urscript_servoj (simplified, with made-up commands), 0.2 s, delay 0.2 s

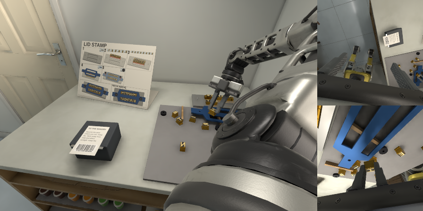R joints 33 120 -76 82 -29 78 -132, 174 -575 940, 11 49 -86, -98 21 0, 21. L joints 150 -12 -130 45 -16 106 -135, 402 -42 1276, 0 0 -100, 0 -100 0, 110. Torso joints 389. Base. Head -55 35. Camera 91 -72 1279, 47 -67 -58, -82 -58 0
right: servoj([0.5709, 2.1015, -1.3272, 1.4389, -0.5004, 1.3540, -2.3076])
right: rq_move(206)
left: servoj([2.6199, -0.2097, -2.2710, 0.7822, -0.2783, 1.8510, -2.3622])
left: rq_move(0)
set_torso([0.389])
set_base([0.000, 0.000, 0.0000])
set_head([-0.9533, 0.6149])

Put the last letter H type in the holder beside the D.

right: servoj([0.6081, 1.9606, -1.4892, 0.9650, -0.2382, 1.3355, -2.0074])
right: rq_move(226)
set_base([0.000, 0.000, 0.0003])
